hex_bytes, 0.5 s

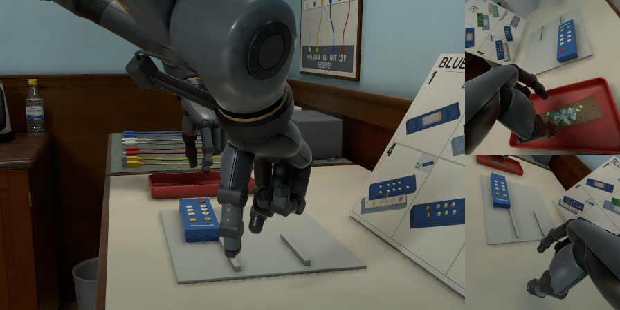R 18 180 536, -12 99 7, 50 0 86, 31, tips 17 14 124, 26 79 125, 6 43 75, -13 40 66. L -60 219 1067, -1 100 -5, -59 3 81, 25, tips 17 -18 124, 26 -75 125, 6 -43 75, -13 -40 66. Camera 275, 0 19 98, 100 0 0

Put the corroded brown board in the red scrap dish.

91B73E694800800800AC7800800800800800800800800800800800800A2A8E852DA1279B53DAC2800800800800800800800800800800800800
